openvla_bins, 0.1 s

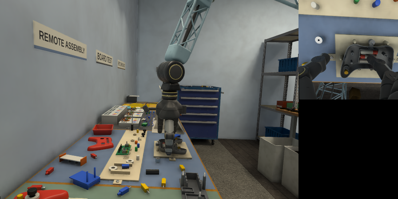R 73 172 768, -2 99 13, 4 -13 99, 90, tips 0 -56 176, 30 125 157, 0 57 182, -30 122 159. Camera 1103, 3 -99 -11

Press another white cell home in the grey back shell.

125 129 128 128 128 128 150 128 128 128 128 128 128 128 126 127 128 128 128
